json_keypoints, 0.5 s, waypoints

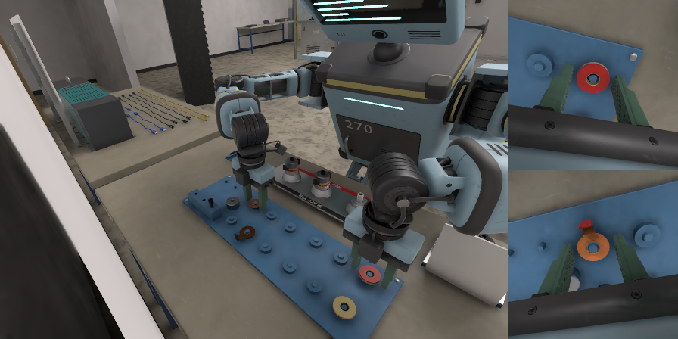R 539 -111 906, 0 -1 -100, 2 100 -1, 48. L 539 208 909, -1 0 -100, 1 100 0, 48. Base. Camera 882 293 1347, -55 -64 -54, -72 69 -7
{"right": {"points": [539.0, -110.5, 1026.3, 538.0, -145.3, 906.5, 539.5, -77.1, 906.1]}, "left": {"points": [540.0, 207.4, 1028.6, 539.5, 241.9, 908.7, 538.6, 173.7, 908.5]}, "base": [0.0, 0.0, 0.000]}

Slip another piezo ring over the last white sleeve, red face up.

{"right": {"points": [538.9, -110.5, 1026.1, 538.1, -138.3, 906.2, 539.3, -84.2, 905.9]}, "left": {"points": [540.0, 207.7, 1027.4, 539.3, 234.5, 907.4, 538.6, 181.2, 907.4]}, "base": [-0.1, -0.2, 0.000]}
